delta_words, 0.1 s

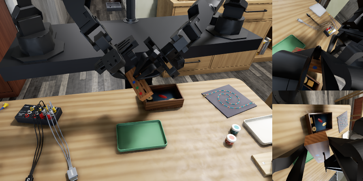R -8 343 483, 56 82 7, 79 -56 24, 43. L 11 324 445, -74 64 -21, -47 -26 84, 15. Camera 507, 1 65 76, 100 -1 0

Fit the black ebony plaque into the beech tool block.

R right 1 away 1 tipaway 0 close 10 L right 2 down 1 away 1 tipaway 0 close 10
